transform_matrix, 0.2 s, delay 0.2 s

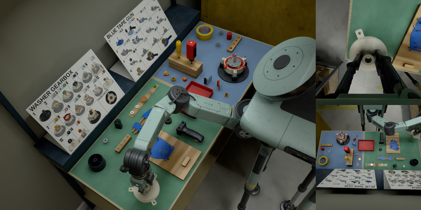R 446 497 144, 0 0 -100, 23 -97 0, 37. Base. Camera 39 795 1343, 40 -45 -80, -82 -56 -10
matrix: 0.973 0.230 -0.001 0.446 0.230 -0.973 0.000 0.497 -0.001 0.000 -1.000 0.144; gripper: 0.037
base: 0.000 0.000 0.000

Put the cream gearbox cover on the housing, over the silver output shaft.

matrix: 0.973 0.230 -0.001 0.447 0.230 -0.973 0.000 0.497 -0.001 0.000 -1.000 0.149; gripper: 0.028
